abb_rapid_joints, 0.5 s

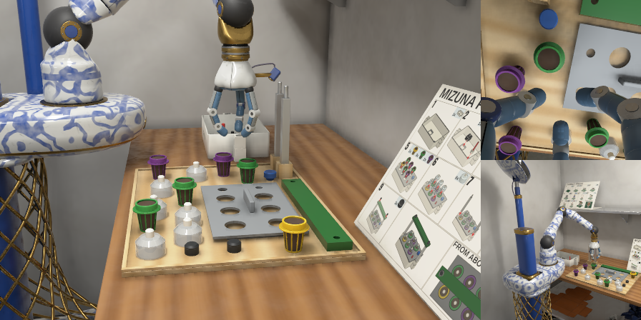R joints -17 49 -63 111 54 56 37, 431 -216 143, 0 0 -100, -35 -94 0, 36, tips 0 -26 146, 23 13 147, -23 13 147. Torso joints 585. Base. Camera 278 -1319 394, 14 95 -28, 99 -15 0
MoveAbsJ [-16.7,48.5,-63.4,111.5,53.8,56.5,37.1], vmax, fine, tool0;
g_MoveTo 36.4;
Set_thumb [0.0,-26.2,146.5];
Set_index [22.7,13.2,146.7];
Set_middle [-22.8,13.1,146.9];
Set_torso [584.7];
Set_base [0.0,0.0,0.0];

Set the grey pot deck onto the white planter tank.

MoveAbsJ [-11.4,54.2,-65.3,106.9,58.4,60.1,52.9], vmax, fine, tool0;
Set_index [22.3,12.9,146.7];
Set_middle [-23.0,13.5,146.9];
